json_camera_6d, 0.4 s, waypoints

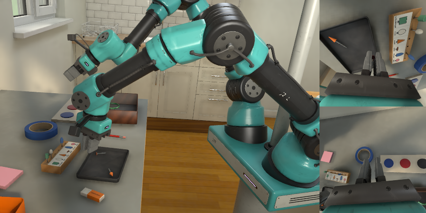R -334 -117 1059, -80 58 12, -13 -37 92, 13. L -213 122 873, -21 91 37, -85 -36 39, 9. Camera 509, 7 -93 -37
{"right": {"position": [-0.334, -0.117, 1.059], "rotation": [-0.578, -0.723, -0.377, -0.132, -0.373, 0.918], "gripper": 0.013}, "left": {"position": [-0.213, 0.122, 0.873], "rotation": [-0.480, 0.229, -0.847, -0.851, -0.355, 0.386], "gripper": 0.009}}

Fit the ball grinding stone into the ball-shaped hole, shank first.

{"right": {"position": [-0.334, -0.117, 1.059], "rotation": [-0.578, -0.724, -0.377, -0.131, -0.374, 0.918], "gripper": 0.013}, "left": {"position": [-0.231, 0.089, 0.883], "rotation": [-0.585, -0.152, -0.796, -0.619, -0.551, 0.560], "gripper": 0.007}}
